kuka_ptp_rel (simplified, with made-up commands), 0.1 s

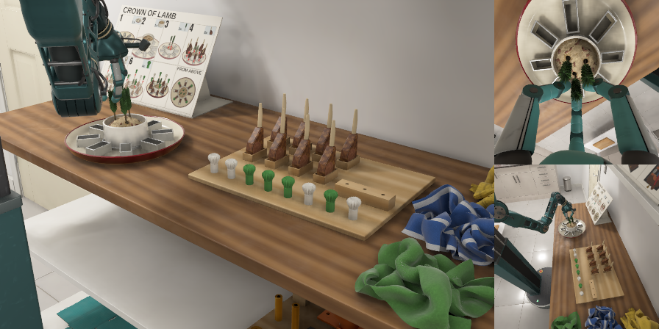R joints -50 31 99 -22 -94 -155, 424 351 993, 1 0 -100, -96 -28 -1, 23, tips 0 -20 152, 17 10 152, -17 10 152. Torso joints 723. Base. Camera -402 -833 1415, 68 61 -40, 66 -75 -1

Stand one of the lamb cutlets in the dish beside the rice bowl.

PTP_REL {A1 0.12, A2 0.90, A3 0.87, A4 0.00, A5 -1.61, A6 -0.74}
GRIP(31.6)
